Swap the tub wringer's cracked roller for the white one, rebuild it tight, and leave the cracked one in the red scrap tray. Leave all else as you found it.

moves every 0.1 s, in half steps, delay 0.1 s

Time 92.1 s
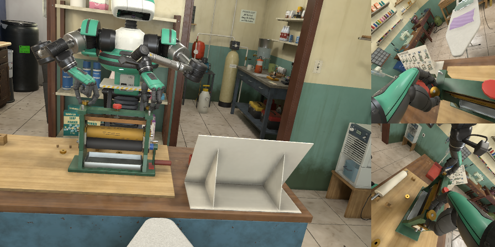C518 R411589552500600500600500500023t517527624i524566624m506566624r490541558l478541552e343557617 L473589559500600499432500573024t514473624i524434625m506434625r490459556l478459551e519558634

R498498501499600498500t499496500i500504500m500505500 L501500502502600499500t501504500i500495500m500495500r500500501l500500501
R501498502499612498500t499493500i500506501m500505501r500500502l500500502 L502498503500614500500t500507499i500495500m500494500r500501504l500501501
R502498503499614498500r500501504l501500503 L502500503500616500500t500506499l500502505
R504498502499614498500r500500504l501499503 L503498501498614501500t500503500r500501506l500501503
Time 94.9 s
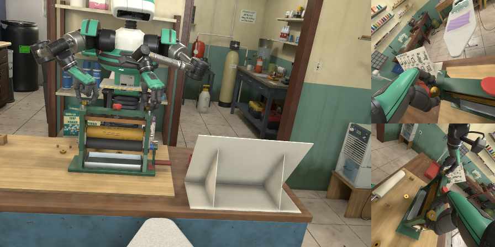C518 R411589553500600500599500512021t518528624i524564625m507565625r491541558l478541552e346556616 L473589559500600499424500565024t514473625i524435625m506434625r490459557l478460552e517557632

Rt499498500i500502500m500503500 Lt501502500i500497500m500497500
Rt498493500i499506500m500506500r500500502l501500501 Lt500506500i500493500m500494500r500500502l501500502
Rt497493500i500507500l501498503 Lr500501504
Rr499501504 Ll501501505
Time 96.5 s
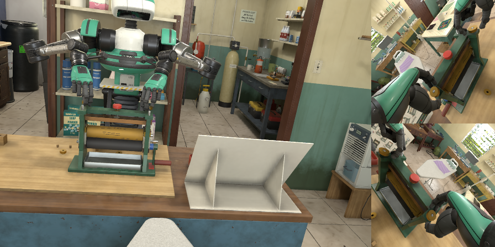C518 R411589553501600500519500402032t516523624i524571625m507571625r490540566l478539559e335558622 L474589559501600501560499580032t515476625i524429625m506430625r491460566l479461560e535556646

R502498499500604500500t499504500i500496500m500496500 L499498498499602503500t500495500i500505500m500505500
R500498500500592500500t499504500i500496500m500496500e573500465 L499498498499590503500t500499500i500501500m500501500
R498500501501578502500i500496500m500496500 L499500498498578501500t501493498i500503499m500503499r500499499l500500499
R498500501501566502500t500501499i500501500m499500500 L498500501498566501500t501485496i499507498m500507498r500500497l501500497
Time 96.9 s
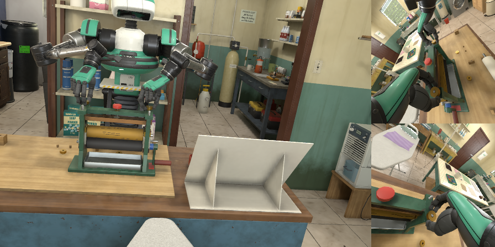C518 R411589552501600499462500408025t514527624i524567625m507567625r490540566l478539559e348559616 L474589559500600500594500534025t515473625i524433625m506433625r491460566l479461560e527556639

R500500500501522502500t502507498i499499499m500499499r500501499l501501499 L498498501500522500500t502480494i499510498m500509497
R500500500502472503500t503515496i499495499m500495498r500500497l501501497 L500498500500470500500r500500497l501499497
R497500502502424503500t503519494i499492498m500493497e437492521 L500498500501422497500t501480494i499508498m500508497r500500497e551500543
R496500501501398502500r500500497l500500497 L498498501500396500500t501483495m499507498l500500498
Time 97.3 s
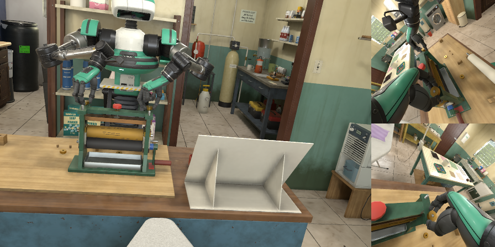C518 R411589552500600500465500406020t515529624i523564625m506565624r490540563l479540557e346558616 L474589559500600500592500538019t515470624i524436625m506436625r491460561l479460556e529556640

R497500499501386502500t501518494i499493498m500492497r500500497 L497498499500386500500t501486496i498506498m500506498r499500497l500500498
R496500498501384502500t499517495m500492498r500500497l500500498 L497500499498386501500t501490497i499504498m500504498l500500498e525506526
R498502497503384501500r500500497l501501498 L499500498500386500500t501492498i499503499m500504499r500499497l500499498
R498502497502384499500l501501498 L499500498501386502500r500499498l500499498
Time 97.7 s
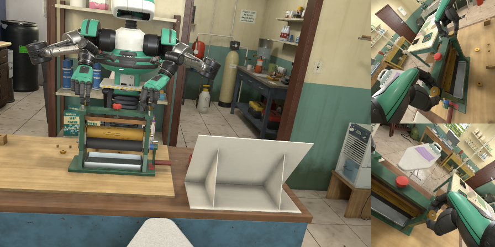C518 R411589553499600500541501409020t516530624i523564624m506565624r490540560l479540554e333558623 L474589559500600500539500592020t514470624i524435625m506435625r490460558l479460553e535557646

R498502497502386499500r500501497l500501498 L499498498500386500500t502490497i499504499m500505498
R498502497502386499500 L499500498500386500500t502489497i499505499r500499499l500499499
R499502496502392499500 L499500498500394500500t502490497l500499499e442496450
R499502496502404499500t498517495m500494498l500501499 L501498497502404499500
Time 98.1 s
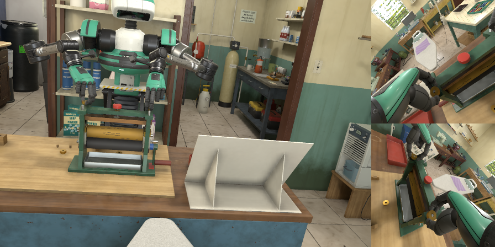C518 R411589553499600500589501455019t516530624i523564624m506565624r490541557l479541552e336558621 L473589559499600500472500596020t514470624i524435625m506435625r490459557l478459552e528557639

R501502497500416500500t499508498i500497499m500497499 L501498497503418498500t501495499i500502499m500502499
R501502497500426500500t499500500i500501500m500501500l500500501 L501500497503426498500t500499500i500499500m500500501l500501501
R501502497502462499500t500499500m500501500l500499501 L500500500502462499500t500501500m500499500r500501500e469496480
R502502499502512499500t499498500i500501500m500502500 L500500500501514497500t501501500i500498500m500498500
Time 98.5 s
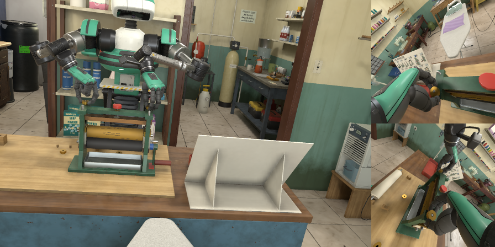C518 R411589552500600499600500508022t517528624i524565625m506565624r490541557l478541552e345557616 L473589559499600499427500568022t513472624i524434625m506434625r490459557l478459552e518557632

R500502500500564500500t499498500i500502500m500502500e447504526 L503500501501564497500t501502500i500497500m500498500
R499498503500596500500t500497500i500503500m500504500 L501500502502596499500t501502500i500496500m500496500
R501498504499612498500t499494500i500506500m500505500r500499503l500500502 L502498503500612500500t501506500i500495500m500495500r500500503l501501502
R502498503498614497500i500504501m500505501r500499506l500500503 L502498503500616500500t500507500i500496500r500501504l501502503e562496552
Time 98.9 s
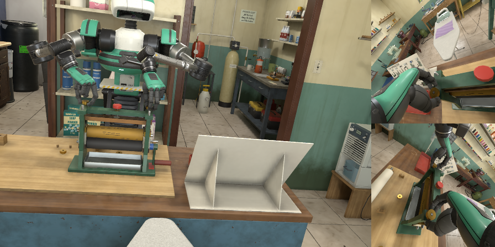C518 R410589552499600501588501453030t516524624i524570625m506570624r490541558l478541553e334557622 L473589559500600500474500597031t515476624i524430625m506430625r490460557l478460553e529557640

R503498501498614497500i500503501l500499503 L502500503500616500500t500504500m500497500r500500507l501501505
R503498498499614498500 L502500499501614502500
R502498499499614498500t499505500i500496500m500495500r500500504l501499504 L501500497499614503500t500494500i500504500m500505500r499500505l500500504
R502498499499614498500t500505500i500497500m500498500 L502498496499614503500m500505500
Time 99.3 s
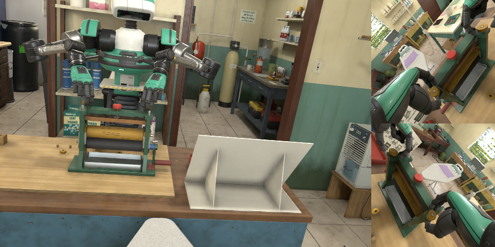C518 R411589552500600500530500405034t515522624i524571626m506571625r490540564l478540557e333557622 L474589559501600501550499587035t515479624i524429625m506428625r490460565l479461558e535556646

R502498499500610500500t500503500i500496500m500497500e565500464 L502500499499610503500t500494500i500504500m500505500
R502498499500598500500t500504500i500495500m500495500l500500501 L500498500499598503500t500495500i500504500m500505500
R500498500501586502500 L499498498499586503500i500504500
R499502503501576502500t500501500i500499500m500500499 L497500499500574500500t500497499i500501500m500501499
